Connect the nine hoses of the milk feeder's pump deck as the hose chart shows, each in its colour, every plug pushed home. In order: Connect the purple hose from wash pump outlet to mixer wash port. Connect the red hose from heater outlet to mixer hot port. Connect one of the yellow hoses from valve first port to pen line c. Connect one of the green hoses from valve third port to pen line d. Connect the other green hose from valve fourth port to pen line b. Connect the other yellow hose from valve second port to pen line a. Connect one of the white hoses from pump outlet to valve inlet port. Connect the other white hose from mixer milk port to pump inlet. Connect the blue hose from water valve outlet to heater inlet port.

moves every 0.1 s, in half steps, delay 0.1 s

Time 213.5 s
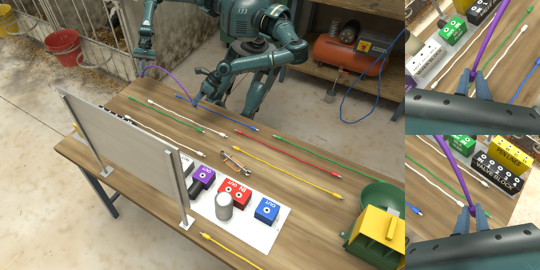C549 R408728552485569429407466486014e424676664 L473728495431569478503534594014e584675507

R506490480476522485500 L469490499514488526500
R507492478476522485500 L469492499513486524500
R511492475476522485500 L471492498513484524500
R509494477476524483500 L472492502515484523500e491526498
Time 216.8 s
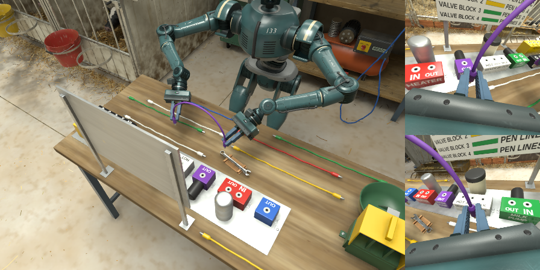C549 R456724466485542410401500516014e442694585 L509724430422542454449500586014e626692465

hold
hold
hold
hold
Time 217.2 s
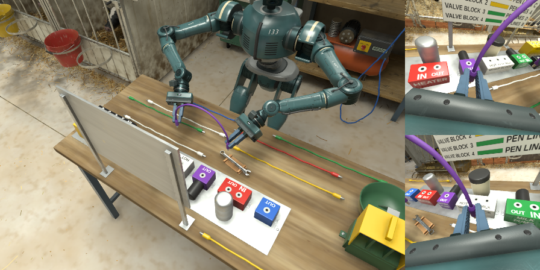C549 R457724465486542410401500516014e442694585 L510724429422542453448500586014e627692465

hold
hold
R497508478 L481508490
R492516455 L460516476
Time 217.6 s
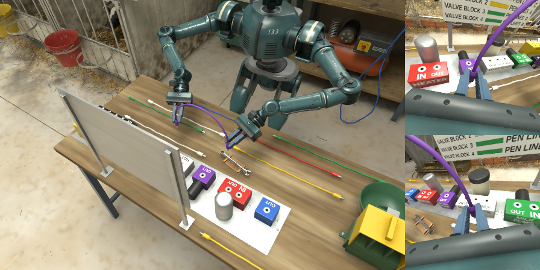C549 R457724464486542410401500516014e442695585 L510724429422542453448500586014e627692465

R487526433 L440526462
R487530423498500500500 L431530458502500498500
R488528425e532508432 L434530459e420502499
R487526433 L441526464e425502504
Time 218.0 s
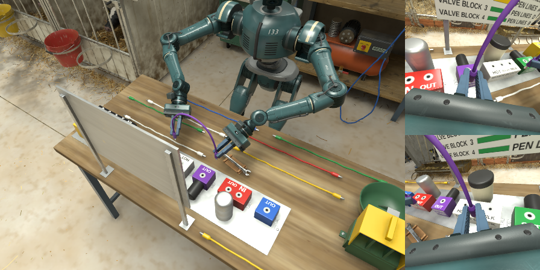C549 R454731447486541410401500515014e449698569 L495731419422543454449500586014e609694464

R489524441 L450526468e432502507
R489524449 L459526472
R489520459 L466522475
R491516467 L471518480
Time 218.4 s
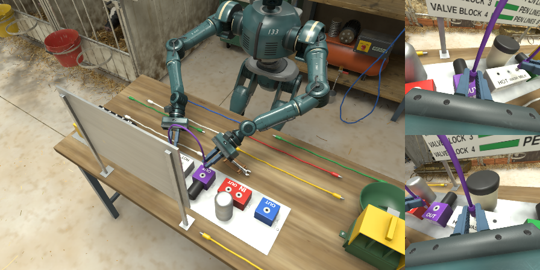C549 R452736436486541410401500515014e456698558 L486736413422543454449500586014e596694465

R496508482 L483508489
R499502494 L495502497
hold
hold
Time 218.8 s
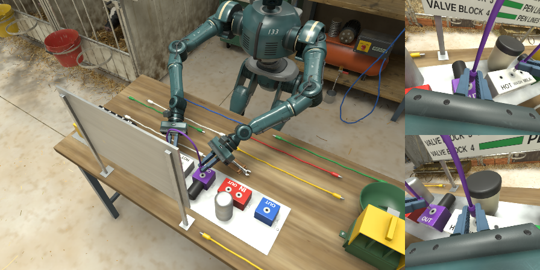C549 R451737433486541410401500516014e458698556 L483737411422543453449500586014e592694466

hold
R501502504498498500500 L502502500498498500500
R502506508 L504506499498498502500
R500510508498500500500 L504508499498500502500
R499510506 L502508500498500502500
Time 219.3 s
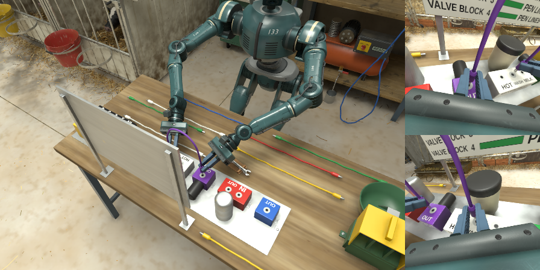C549 R451738434487540409401500515014e457700557 L484738411422542452448500585014e593697466

R500512502 L500514500
R500516500 L498516500
R502516500 L498514500
R500514500 L500514500
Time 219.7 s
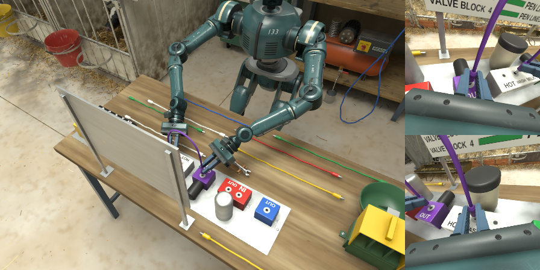C549 R451741435486540409401500515014e457702557 L484741411422541452448500585014e593699466

R498518500 L502518498
R498528500502500500500 L502526498502500498500
R498536500504500499500 L502536498
R498546500 L501546496
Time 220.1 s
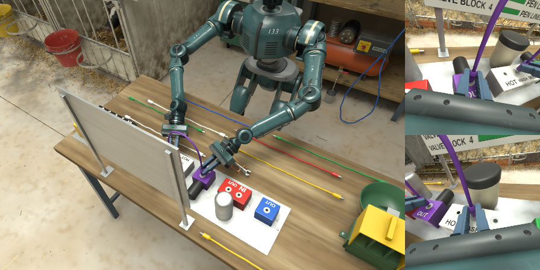C549 R451743435486538409401500515014e458705557 L484743411422540452448500585014e593701467

R496550501506502499500 L503550495503498495500
R496560501 L503560495
R494566501512502499500 L503564493
R495570503 L503562493506498490500
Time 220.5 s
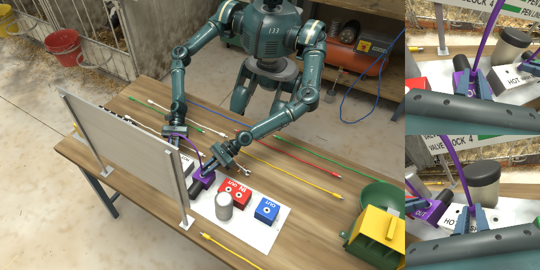C549 R451744434486536408401500515014e460708557 L484746411421538452448500585014e592705468

R496564501520502496500 L501566496509498484500
R496562501523502495500e505462478 L501564494512498479500e469462501
R496554501518500498500 L501556494509498484500e480474500
R497544503510500500500 L501542494505498493500e496502501
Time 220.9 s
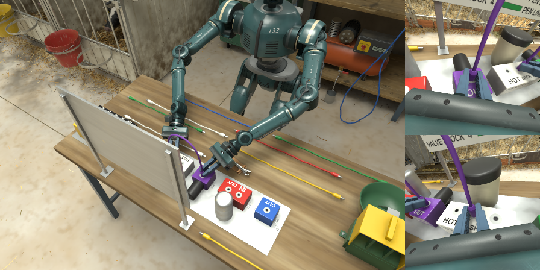C549 R451746434486540409401500515014e460705555 L484746411422542453448500586014e590701468

R498530502506502501500 L501528496502498498500e508512500
R500518502504500501500 L500514498500498498500e506506499
R501504504502500502500 L500502498500500498500e506500499
R503494503500500502500 L498492500500500500500e504498499
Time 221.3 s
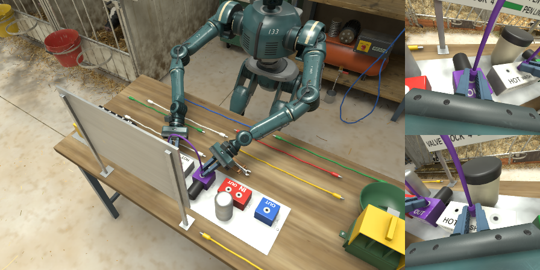C549 R451746434486539409401500515014e459706557 L484746411422540452448500585014e592703467

R503492503 L498490500
hold
hold
R503492503500500500513 L500490500498500502513
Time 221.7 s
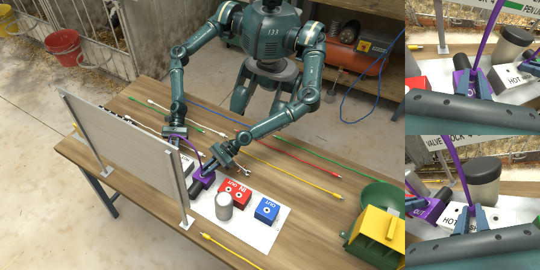C549 R451746434486539409401500515014e458706557 L484746411422541453448500585014e593702467

hold
hold
L500506500
R501500512 L511502506
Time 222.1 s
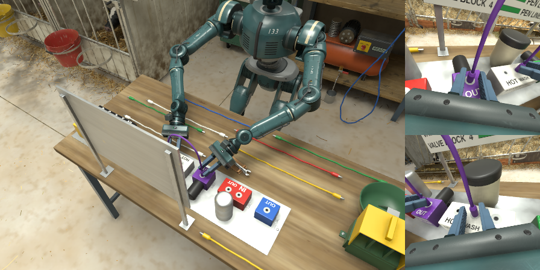C549 R451744435486539409401500515027e458705557 L484745411422540452448500585027e593702467

R506492536504500499500 L533494519
R509486561508500498500 L556484531
R514476581510500500500e452476570 L573476541
R517476588513498501503e454462571 L578474546499504496503
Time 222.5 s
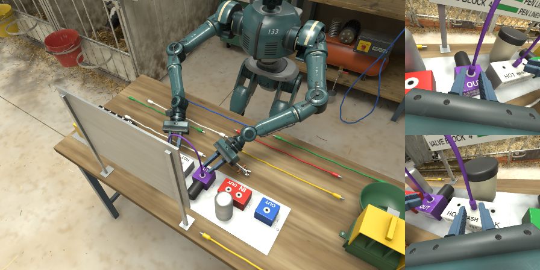C549 R453742445486543411401500515027e450703568 L493742416422540452448500585027e608705465

R522480589519494502500 L579480544497508486500
R524490574524490505500 L567490536497514478500e560436493
R524500554528486508500 L551504526498518472500e531420493
R524508542530486508500 L540510516497520468500e513422495
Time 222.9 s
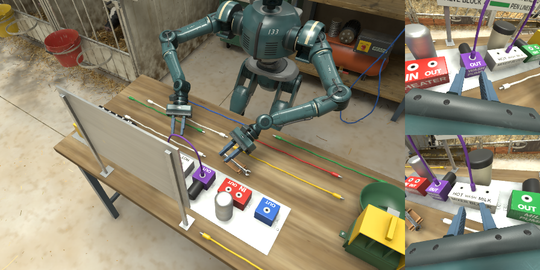C549 R457738462489555417401495510030e444692578 L508738425424548457455507589030e622693464

R523510538528486508500e498472498 L538510514497520466500e504428499
R525508540529484510500e500456500 L538508514497518466500e498432502
R523508540529484510500 L538508516497518468500e501446504
R523504538529486510500 L538508514497520468500
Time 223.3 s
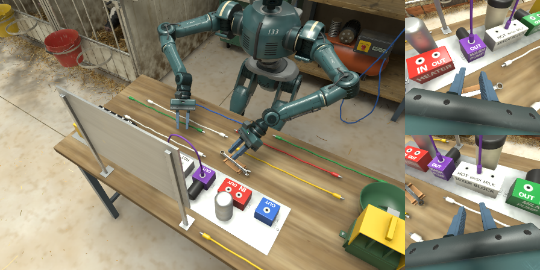C549 R462740470493569428401488498030e444686579 L515740428431563465469518593030e622682464

R523508540530486508500 L540508514497520468500
R523506538528486508500 L538506514497520468500
R523506538529486510500 L540506514497520468500
R523506538529486510500 L537506512495520468500
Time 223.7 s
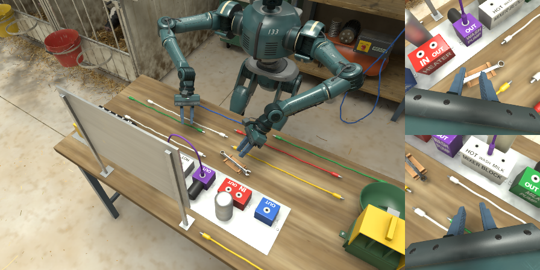C549 R467741479495583444403483484030e445679577 L523741431443578473488525596030e623675465

R521504540528486508500 L539506512495520468500
R521504540528486508500 L540504514497520468500
R521504540528486508500 L539502512495518468500
R521504538527486510500 L539504512495518468500
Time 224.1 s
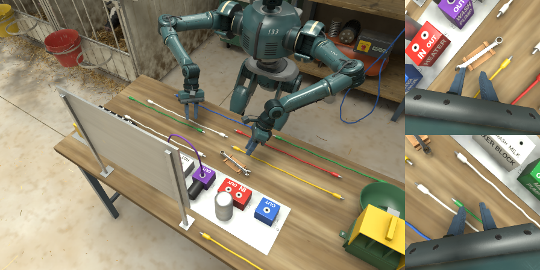C549 R472742489493593465407481468030e447674574 L533742435462590478511528595030e623670466

R521504538527486510500e514480479 L539504512497518468500
R521504540528486508500e516478478 L541504511497520468500
R522504542528486508500 L541502511495520468500
R521502540529486510500 L539502512495518468500
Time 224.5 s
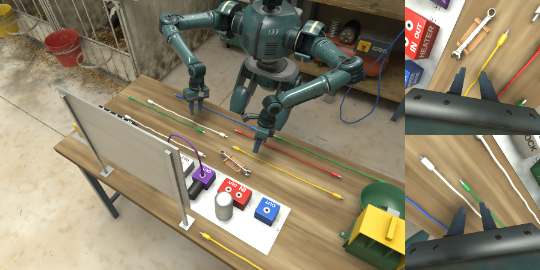C549 R477743497489598484413483454030e450670570 L542743438481596480532525591030e621667467

R521502540529486510500 L539502510497518468500
R521502538528488508500 L541500509497518468500
R519500539528488508500 L541500509495520468500e492498500
R519500541529486510500 L541500509495520468500e494500499
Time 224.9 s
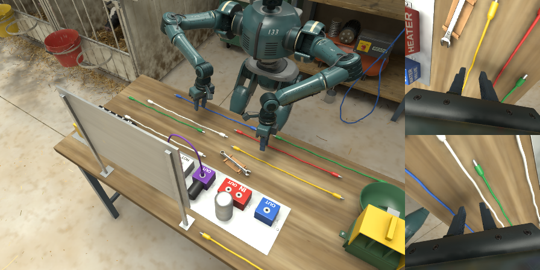C549 R482744506483598504419488442030e454668564 L551743440502598478550518585030e619665467

R521500540529486510500 L541500509497518470500
R519500539526486509500 L539500510497518470500
R516500535524488507500 L533498509496518472500e491506498
R515500530522490505500 L528498506497514476500e495514495
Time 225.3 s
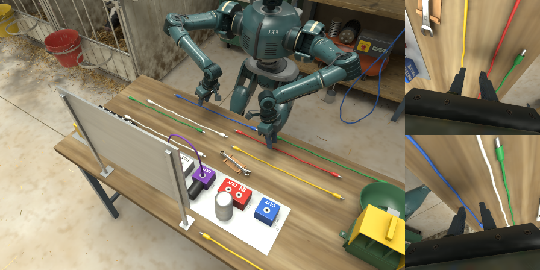C549 R485743514475595519426494433030e457667560 L559743442519595475563508577030e617664467

R513500522515492505500 L523500503498510482500
R507500513509496504500 L513500503498506490500
hold
hold
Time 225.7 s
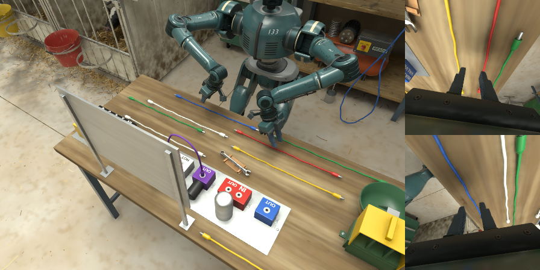C549 R488743519470591529430500428030e460666557 L563743444529591471570500572030e617666466

hold
B500501501
L500500500 B501506504
B503512508
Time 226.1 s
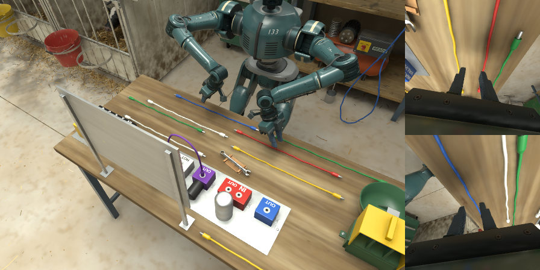C549 R488743518470591529431500428030e461667555 L565743443530591471569500572030e618666466

B505518512
B506524515
B506529518
B507532520
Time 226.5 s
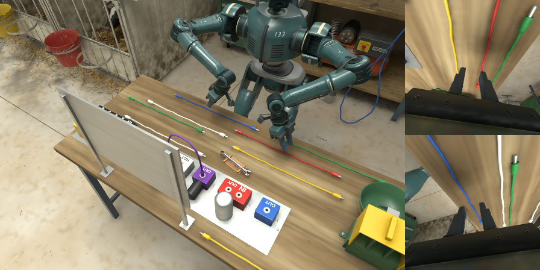C549 R499743507469591528434500425030e469667543 L578743435531591473566500575030e630666461

R502500500 B507533521
B508534522
B508534522
B507533521
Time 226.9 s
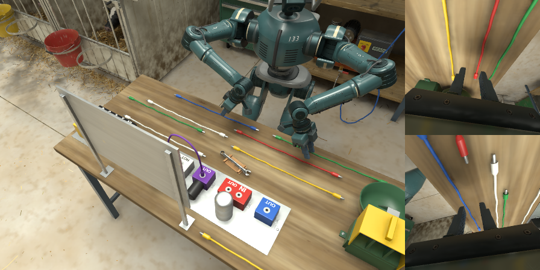C549 R512743493467591526438500421030e479667530 L596743426532591474562500579030e644666456

B506529519
B506525516
B505520513
B503514510
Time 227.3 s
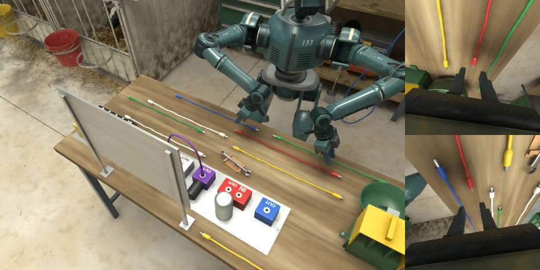C549 R528743480465591524443500418030e494667512 L615743418534591476557500582030e664666450

B502508506
L498498502500500498500
hold
L500500500
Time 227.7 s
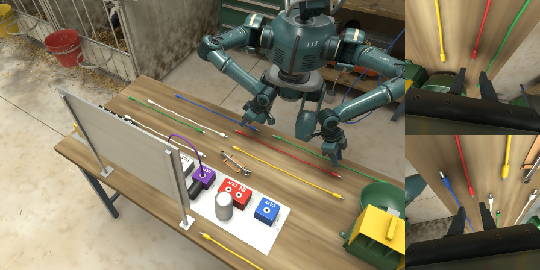C549 R530743478465591524444500417030e496667510 L618743417534591477556500583030e666666449

hold
hold
hold
hold
R497520503 L503520497
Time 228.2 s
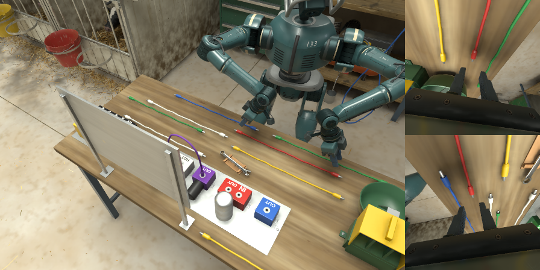C549 R530743478465591524444500417030e496667510 L618743417535591477556500583030e666666449

R493542506 L505544495
R489556506 L507560494500498500500
R489558506500502500500 L507560494e500546490
R493552504 L505554497e502546491
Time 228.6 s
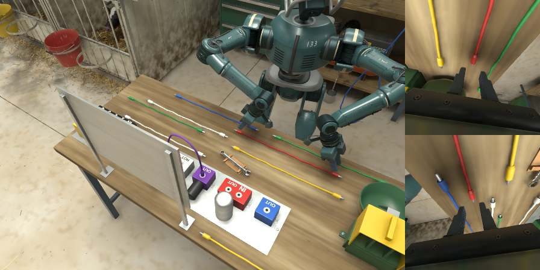C549 R528751479465591524444500417030e495671509 L619751416535591477555500583030e665670448

R496544501 L503546497
R498538500 L500536498
R500532500 L498532500
R502518500 L500518500
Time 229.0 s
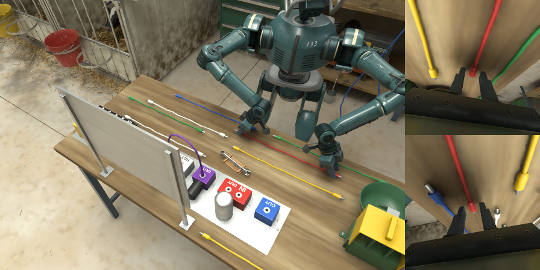C549 R527761480465591524443500418030e495677508 L620761416535591477555500583030e665677446

hold
hold
R500502502500500500470 L500502500500500500470
hold
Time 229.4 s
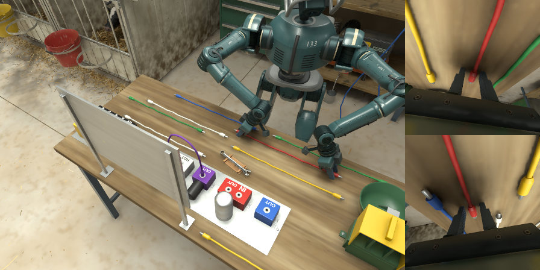C549 R527763480465591524443500418030e495678507 L619764416535591477555500583030e664678446

hold
hold
R498502498
hold
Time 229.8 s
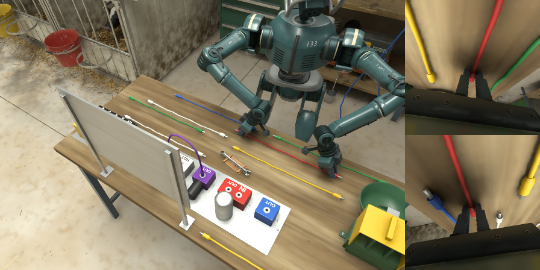C549 R528763480465591524443500418014e495678507 L619764416535591476555500583014e664678446

hold
hold
R498490498491500498500 L498490500500500508500
R498478498482500494500 L496478501500498518500
R497464497476502491500 L494462501500498527500
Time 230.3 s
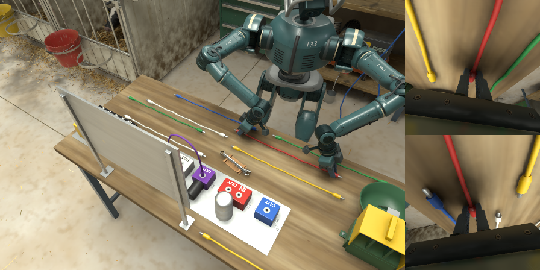C549 R527761480468593518443496418014e493676510 L619761416529593477555504584014e668677447

R497456495471502490500 L490456502501498531500
R490452494469504488500 L482454500501498534500
R484454493466504487500 L471454498500496537500
R475456489466506487500 L461456500500494537500
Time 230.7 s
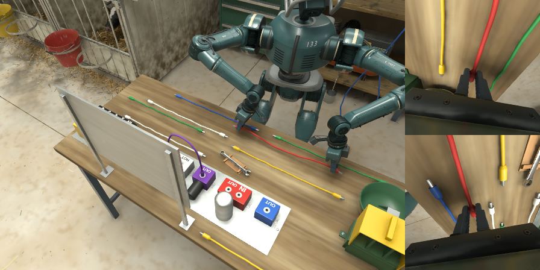C549 R525751478476597496440482422014e483670522 L615751416505597477550518585014e680676452

R466458487466506487500e456484577 L454458498500494537500
R460460486466508487500 L448462497502492536500
R458462487468508486500 L442464498502492536500
R454464486468510486500 L436466498502490536500
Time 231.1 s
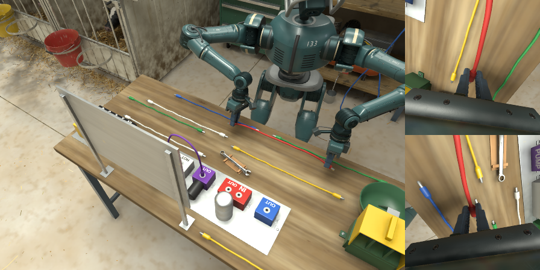C549 R517742475485595473433470432014e474668540 L604743415479595476538530587014e684676454

R450468484468512486500 L432468497501488534500e493496497
R447470483468512486500 L430470497501488534500
R445472481470512486500 L428470497503488534500
R442472480470514484500 L425474496503486534500
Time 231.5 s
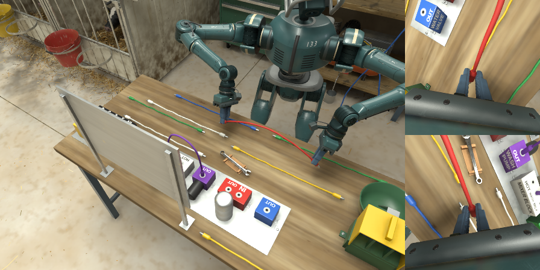C549 R506735472492587452424463447014e468674558 L589735414458587475521537591014e682676452

R441476482470516484500 L425478496503484534500
R441478482470516484500 L425478496505484534500
R443480482472516484500 L423478496505484534500
R443482482474518483500 L425482496507482531500
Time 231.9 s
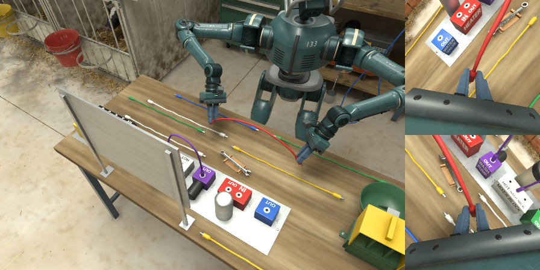C549 R493730467495575434414464465014e466680572 L572731413440575471500537593014e676679449

R443484482474518483500 L425484496507482531500e462512486
R445486483473518481500 L427486495509482531500e460516486
R445488483475520481500 L429486495509480531500e463524488
R450490484477520480500 L434488496511478530500e459528489
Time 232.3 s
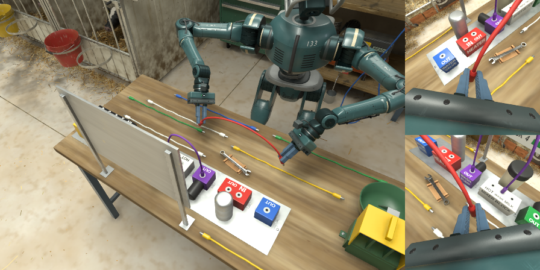C549 R480727464494562422405472484014e467683579 L556727412429561466479528594014e667683446

R453490484477520480500 L436490496511478530500
R456492485477522478500 L442492496512478528500
R458494485479522478500 L446494495514478528500
R460500478479520478500 L443498490514478528500
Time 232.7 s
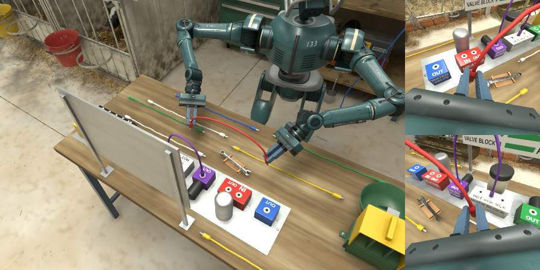C549 R470725460490550414401487504014e467685580 L543726411423549459460513591014e659692445

R464506467481520480500 L437504485514480526500
R469518441486514485500e492506446 L424516472510486518500
R474528420492508492500e492506418 L417528459505492511500
R481532414497504495500 L421532456
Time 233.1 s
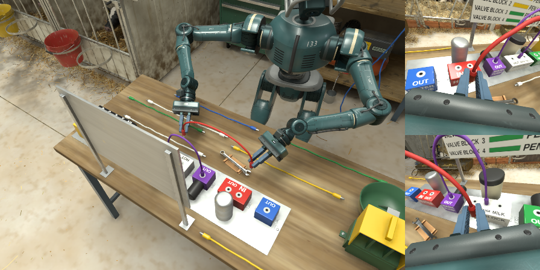C549 R463729448486542410401499514014e466687569 L527729405422541454449500586014e643702445

R486532419 L427532459e411498513
R488528435e507526431 L443528463500500500500
R488526447e508528445 L454526469
R489524457e509518455 L463524473
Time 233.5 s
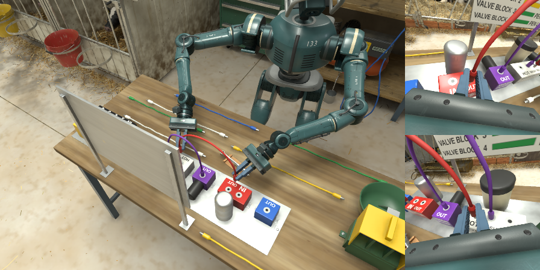C549 R460736433486542410401500515014e467692554 L514736396421541454449499586014e626701449

R492516463e508510463 L471518478
R496510480e505506478 L483508487
Re501502496 L495500495
hold
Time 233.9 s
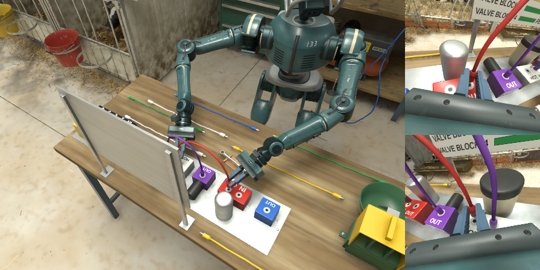C549 R459738428486542410401500515014e469693548 L509739393421541454449500586014e619701451

hold
hold
hold
R504504499498500500500 L500504500
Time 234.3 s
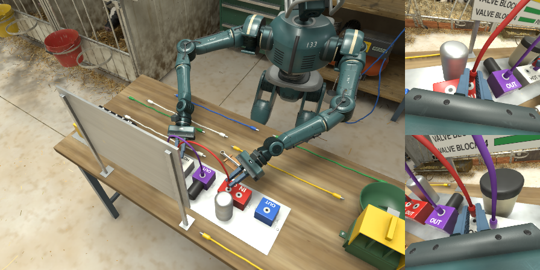C549 R459738428486542410401500515014e468693548 L509738393421541453449500586014e619701451

R506506501496500501500 L498506502500498500500
R504508501496500501500 L499506504
R504508501 L498506502
R504512501498500500500 L500510500498500500500
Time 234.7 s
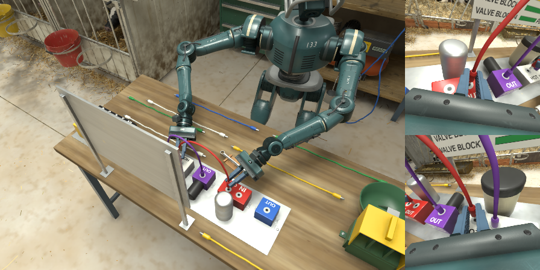C549 R460740428486539409401500515014e469697549 L509740394422541453448500585014e619702451

R502514500e504526501 L500514500
R500514500e504526501 L500514500
R498514500 L500512500
R498520500502500500500 L500518500502500498500
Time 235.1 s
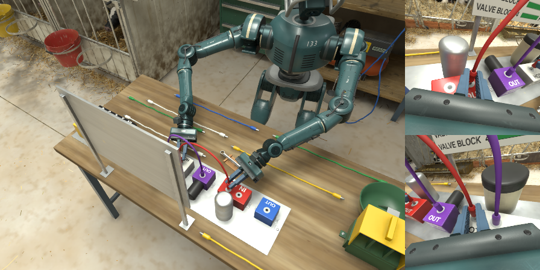C549 R461742428486539409401499515014e469702550 L509742394422540453448500586014e618704452

R498528500 L500524498
R496538501504502499500e506524499 L499536496501498496500
R496546501e508530498 L501544496503498495500
R495554503e507528496 L501548496
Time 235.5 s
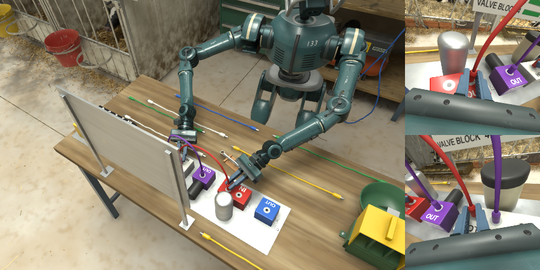C549 R461744428485538408401499516014e470704550 L509744394422540452448500585014e617705453

R495562503510502498500e507526496 L501558494
R494568501e507520494 L501562494
R494566501514502497500e504510491 L503558493506496489500
R494566499520502496500e501494485 L501562496509496484500
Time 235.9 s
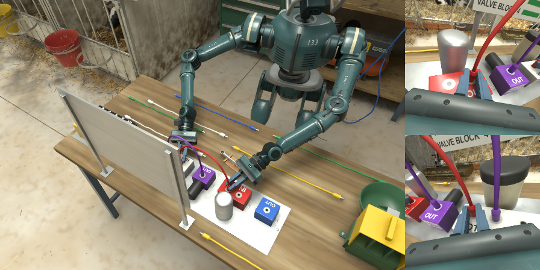C549 R460745428485535408401500516014e471710550 L509746394421538452448500586014e615706454

R494564499524502497500e498482482 L501560494510498481500
R494556499518500498500e499492488 L503552493
R494546499510500498500e500502500 L503542495504498491500
R496532499506502499500 L503528497501498496500e513506495
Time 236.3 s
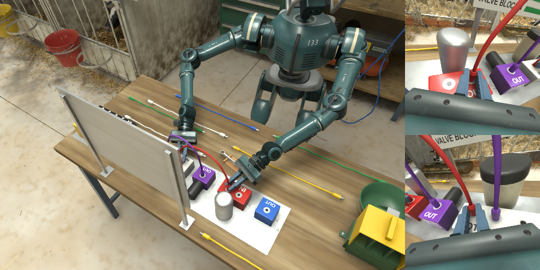C549 R460746428486538409401500515014e471708550 L509746394422541453449500586014e614704454

R498518498506502501500 L502516500502498498500
R500506498504500501500 L502504502500498498500
R502496498502500502500 L500494502498500500500
R502494498 L500492502
